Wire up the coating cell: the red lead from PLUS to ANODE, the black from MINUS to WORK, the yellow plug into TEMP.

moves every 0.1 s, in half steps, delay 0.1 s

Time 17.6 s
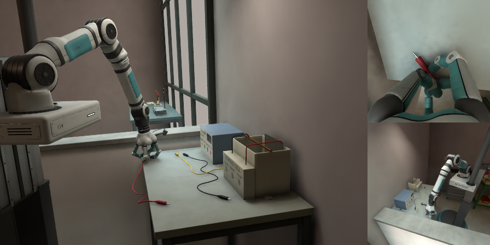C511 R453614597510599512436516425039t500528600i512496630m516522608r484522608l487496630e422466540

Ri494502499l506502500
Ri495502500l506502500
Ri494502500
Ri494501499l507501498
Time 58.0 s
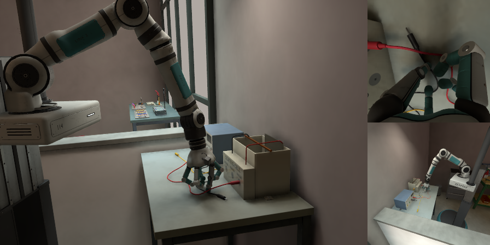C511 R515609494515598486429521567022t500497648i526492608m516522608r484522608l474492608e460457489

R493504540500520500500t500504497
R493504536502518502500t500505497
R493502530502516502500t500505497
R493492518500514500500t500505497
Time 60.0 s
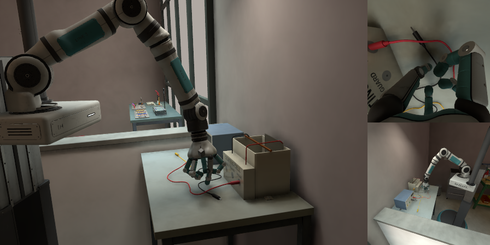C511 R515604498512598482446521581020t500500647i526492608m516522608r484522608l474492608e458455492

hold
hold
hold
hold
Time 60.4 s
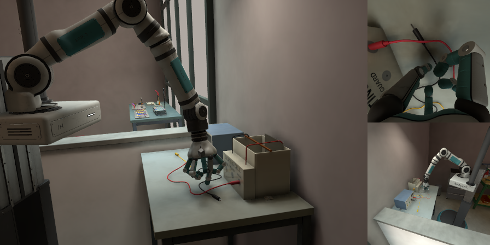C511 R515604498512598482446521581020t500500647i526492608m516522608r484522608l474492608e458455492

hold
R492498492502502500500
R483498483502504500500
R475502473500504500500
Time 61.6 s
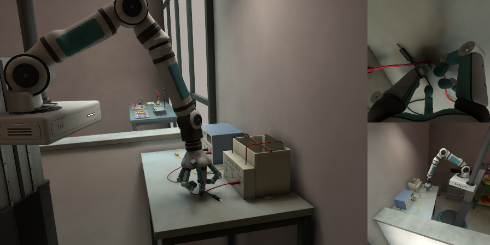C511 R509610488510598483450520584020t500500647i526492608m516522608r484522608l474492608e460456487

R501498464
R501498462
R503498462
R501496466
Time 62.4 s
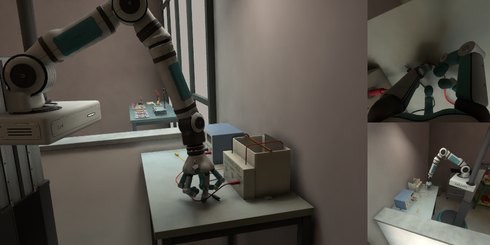C511 R510609475510598483450520584020t500500646i526492608m516522608r484522608l474492608e461455479

R513476534
R521482541
R527490539
R523498529
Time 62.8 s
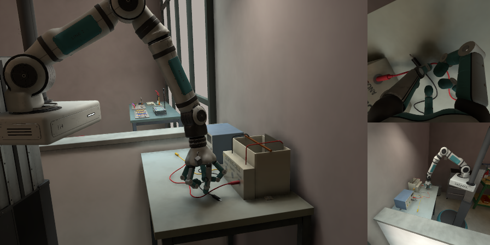C511 R514605482511598483450520584020t500500646i526492608m516522608r484522608l474492608e460453483

R517500519
R508498510
R500498502
hold
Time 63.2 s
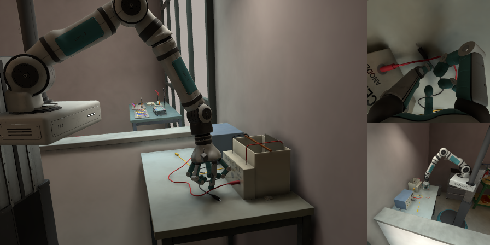C511 R518605487510598483450520584020t500500646i526492608m516522608r484522608l474492608e460455485

hold
Rt500507494i495502502l505501502
Rt500516487
Rt500516486i495501502l505502502
Rt500513486i495501502l505502502
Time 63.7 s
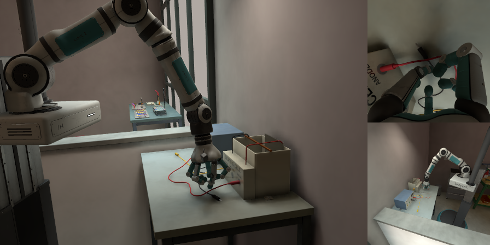C511 R518605487510598483450520584026t500508640i522493609m516522608r484522608l477492610e460455485

Rt500509487i495501501l505502501
Rt500506488i495502501l505502501
Rt500505488i495502501l505502501
Rt500504487i495502501l505501501
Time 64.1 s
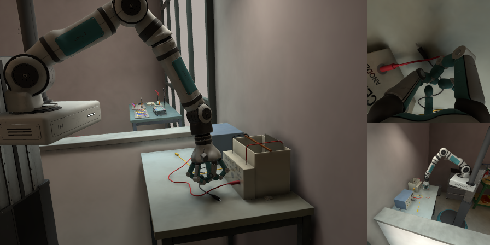C511 R518605487510598483450520584036t500523622i517494612m516522608r484522608l483495612e460455485

Rt500503486i497501502l503501502
Rt500503486i498500503l502500503
Rt500502490i499500503l501500503
Ri500500504l500500504
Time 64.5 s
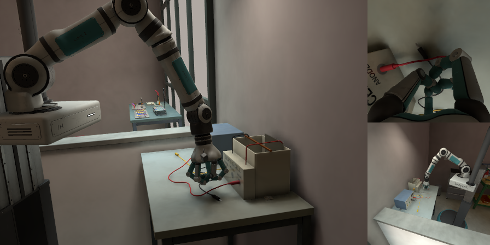C511 R518605487510598483450520584038t500527605i514496614m516522608r484522608l486496615e460455485

R496504500i501500504l499500504
R490530510500506500500i501500504l499500504
R487554518498512500500i501500504l499499504
R494544504i501500504l499499504
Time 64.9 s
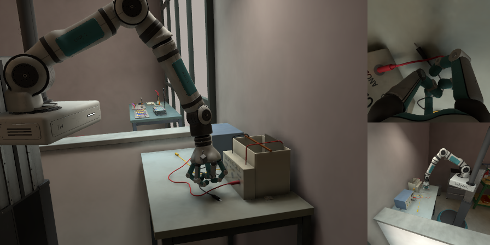C511 R517608488510598483452520585039t500528600i514496619m516522608r484522608l486496620e461458486

R506518484500502498500i501499504l499499504
R513502472i501499504l498500504
R513500470i501499504l498500504
R507498482i502499504l498500504
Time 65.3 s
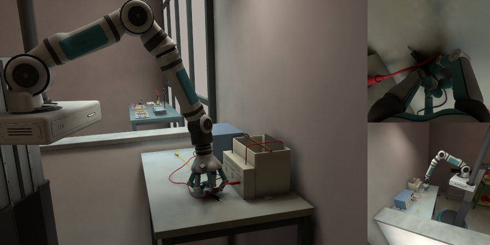C511 R518614486510598482455521587039t500528600i515495624m516522608r484522608l484495625e464463486

Ri502499504l498499504
Ri502499504l498499504
Ri502499504l498499504
Ri495502501l505502501
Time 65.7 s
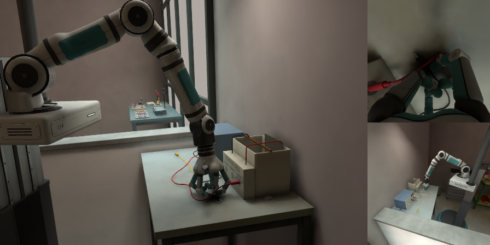C511 R519614484510598482455521587039t500528600i518494629m516522608r484522608l482494630e465463485

Ri495502501l505502501
Ri495502501l505502501
Ri494502500l506502500
R498498498i494502499l507502499
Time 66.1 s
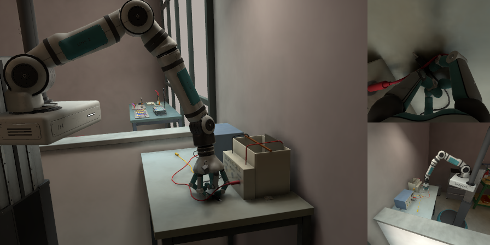C511 R519614484510598482455521587039t500528600i514495632m516522608r484522608l486496632e465463485

Ri493502498l507502499
Ri493502497l507502497
Ri492502496l508502495
Ri492502495
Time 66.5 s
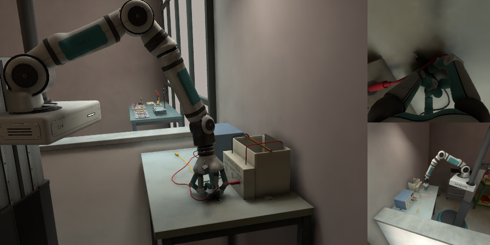C511 R519614484510598482455521587039t500528600i509497632m516522608r484522608l491498633e465463485

hold
hold
R496498502
R492498506500498500500
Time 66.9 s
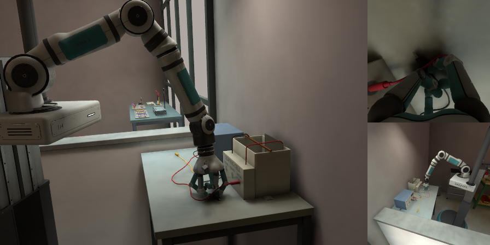C511 R519614484510598482455521587039t500528600i508498632m516522608r484522608l491498632e465463485

R488496512500496502500
R487494520500496502500
R483492529500494500500
R477490537500488500500
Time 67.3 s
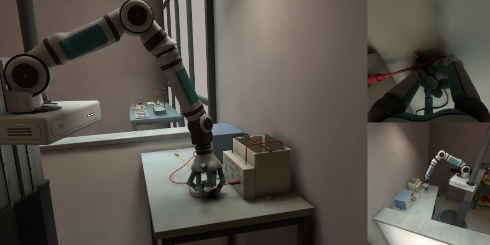C511 R517613488509598482452521585039t500528600i508499632m516522608r484522608l491499632e464463487

R472486549498480502500
R472482559496470502500
R480484551494458502500
R489486536490446502500
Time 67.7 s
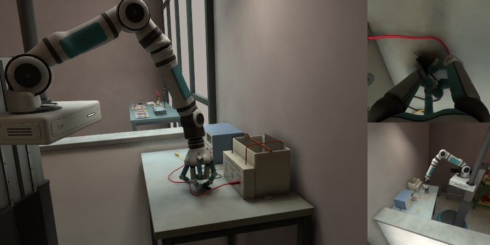C511 R512610500512598481437522574039t500528600i508499632m516522608r484522608l491499632e460459493

R493488524488440502500
R495488520488440502500
R495488520488442502500
R495488518486440500500
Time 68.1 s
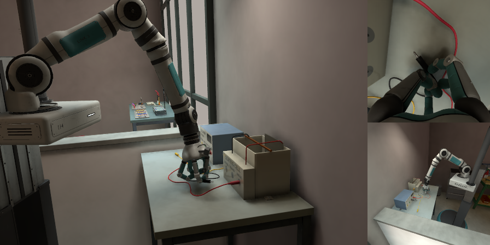C511 R511608505519596479411526537039t500528600i508499632m516522608r484522608l491499632e457457498

R497488518486440500500
R500490516486444502500
R502492514488450502500
R506492512490460500500
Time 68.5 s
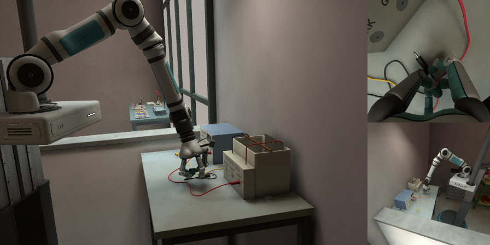C511 R511606510527594479404526492039t500528600i508499632m516522608r484522608l491499632e454456502

R512494510494476498500
R514496506498490496500
R508498502
hold
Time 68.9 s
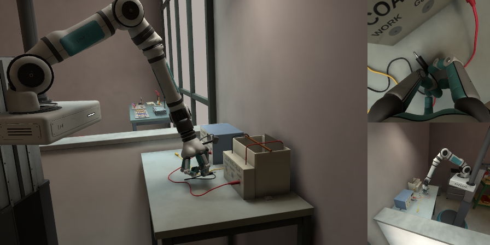C511 R514605512531593480407526475039t500528600i508499632m516522608r484522608l491499632e454456503

R498498498502500500500
hold
hold
R504494502
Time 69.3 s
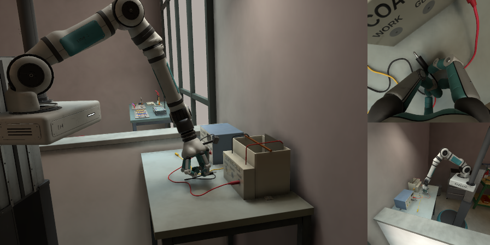C511 R514606512531593481407526475039t500528600i508499632m516522608r484522608l491499632e454456502

R514492504
R522490505
R526492505
R524494505
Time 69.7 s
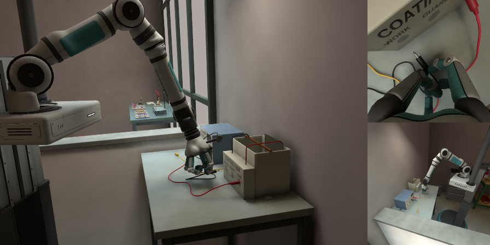C511 R518604513531593481407526475039t500528600i508499632m516522608r484522608l491499632e454456502

R520494503
R516494502
R512498500
R510498502500500498500
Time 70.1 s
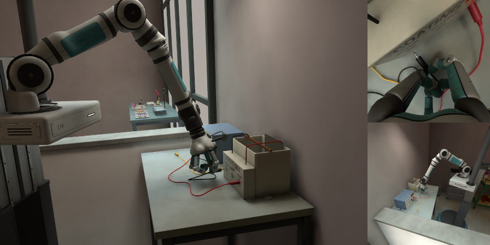C511 R523604514531593481407526476039t500528600i508499632m516522608r484522608l491499632e456458502

R508496500500498496500
R506496500500498492500
R504494500502498488500
R502494500504496486500
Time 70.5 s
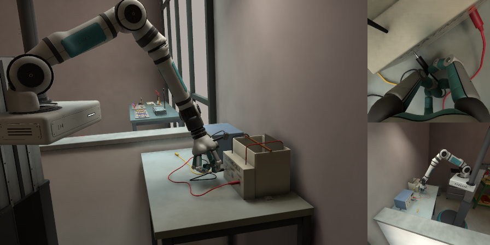C511 R525603514535592481408530475039t500528600i508499632m516522608r484522608l491499632e456458502

R504494500504494484500
hold
R500496502
hold
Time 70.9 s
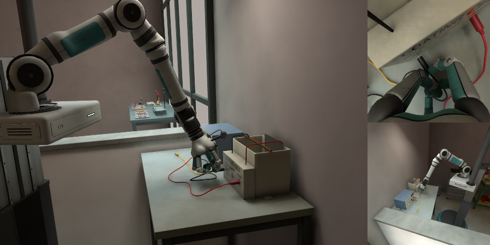C511 R526603515543589484412538473039t500528600i509500632m516522608r484522608l491500632e455458502

hold
R502496498502500494500
R504494498502498490500
R504496500502496490500
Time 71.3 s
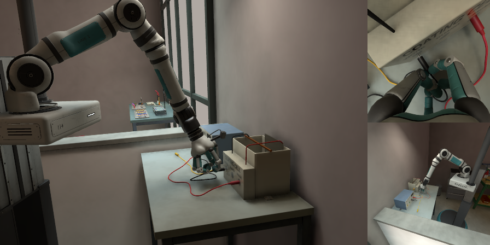C511 R526603515545588485413540473039t500528600i509500632m516522608r484522608l491500632e455458502

R506496502502498490500
R508496502
R510496502
R512496500i494498497
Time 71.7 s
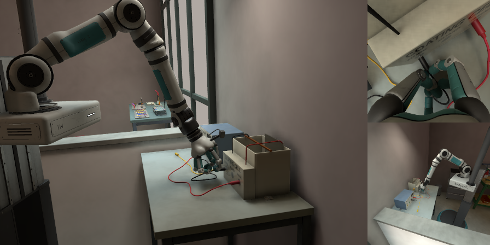C511 R528602515550585486415545472039t500528600i509502632m516522608r484522608l491502632e455458503

R512496500i494497497l507496496
R514496502
R514496502
R514494502
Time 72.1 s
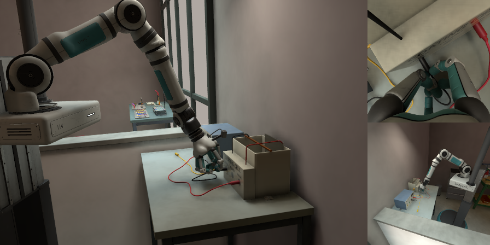C511 R529602516550586486415545472039t500528600i509504631m516522608r484522608l491504631e456459503

R516494502
hold
hold
hold
R500496498
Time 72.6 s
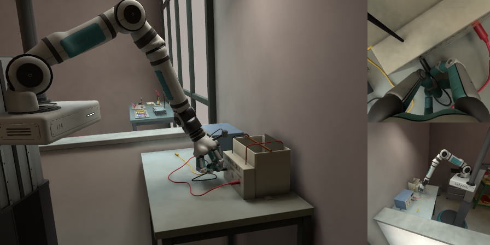C511 R530602516550586486415545472039t500528600i509506630m516522608r484522608l491506630e456459502

R490496496i496495499l504495499
R486498496l505496498
R488498496i495499497l505499497
hold
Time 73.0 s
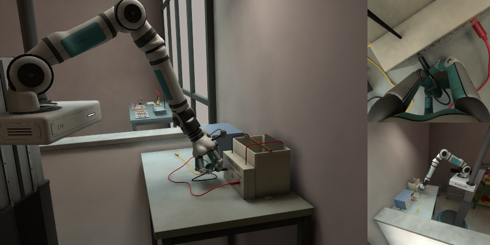C511 R529602515550585486415545472039t500528600i509502632m516522608r484522608l491502632e456458503

R498496498
hold
hold
R496480504500498500500t500497514i505495487l495495487
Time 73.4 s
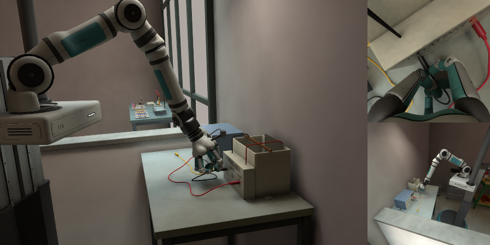C511 R529602515550585486415545472039t500528600i509501632m516522608r484522608l491502632e455458503

R490462512500494500500t500481539i520490472l480489472
R463450527500486500500t500473542i519489475l481489475
R431454540500476502500t500479526i510495491l490495491
R434470558502462506500t500488510i503498500l497499500
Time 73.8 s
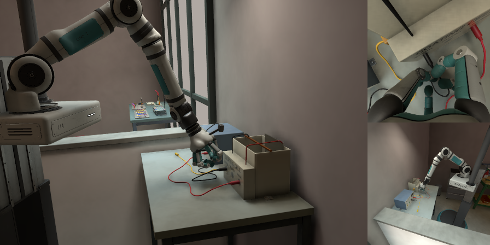C511 R525596519551585489417545467029t500513636i523493608m516522608r484522608l477493608e451452503

R450488574504450510500t500495503
R459502585510450514500
R459508593515458520500
R459510599519464523500
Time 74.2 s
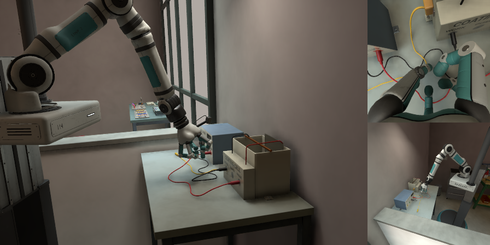C511 R512593538543589511431541441020t500500646i526491608m516522608r484522608l474492608e445446506

R461512603523466523500
R461514599521464523500
R463514597517458519500
R467512585510448514500
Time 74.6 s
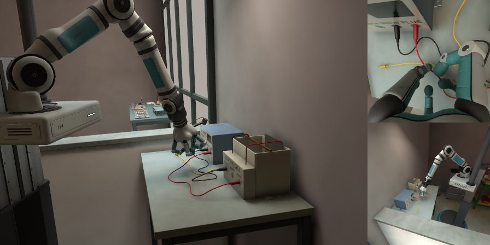C511 R502596561522592532442539428020t500500646i526491608m516522608r484522608l474492608e446452510

R472510575504440506500
R476510567498438500500
R478510561494436498500
R478508559490436494500
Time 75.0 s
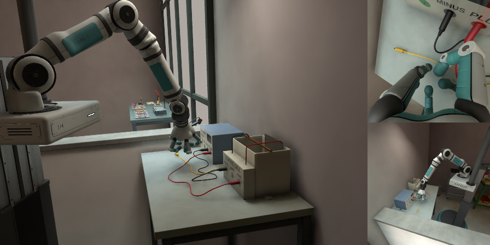C511 R496599576504592538472538412020t500500646i526491608m516522608r484522608l474492608e447457515

R478508559488438492500
R478510557488442492500
R480512553488448490500
R483514543492464492500
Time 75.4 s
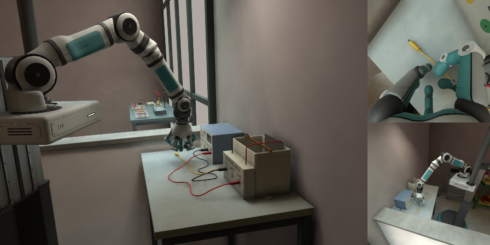C511 R491601589492596528518529406020t500500646i526491608m516522608r484522608l474492608e446466523

R487516528496480496500
R492510512
hold
hold
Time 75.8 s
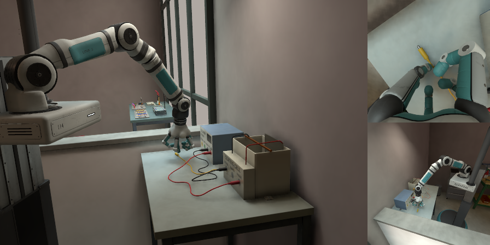C511 R489605596491597522537524410020t500500646i526491608m516522608r484522608l474492608e444473528

hold
Rt500507493i495502502l505501502
Rt500517486
Rt500516485i495502502l505502502
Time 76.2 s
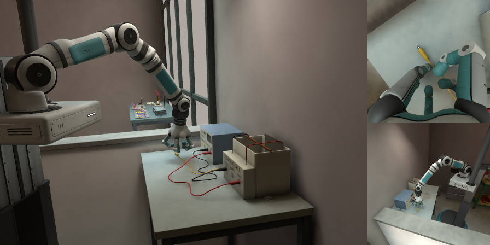C511 R489605596491597522536524410022t500502644i525492609m516522608r484522608l475492609e444473528

Rt500514484i495502502l505502502
Rt500509486i495502501l505502501
Rt500507487i495502501l505502501
Rt500505487i495502501l505502501
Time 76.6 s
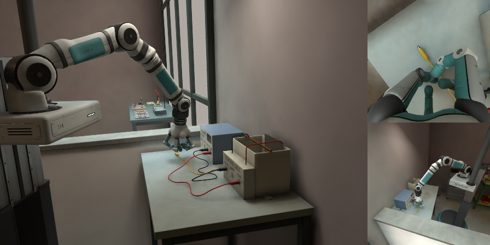C511 R489605596491597522536524410035t500522624i518494612m516522608r484522608l482494611e444473528

Rt500504486i495501501l505501501
Rt500503486i497501502l503501502
Rt500502488i498500503l502500503
Ri500500504l501500503
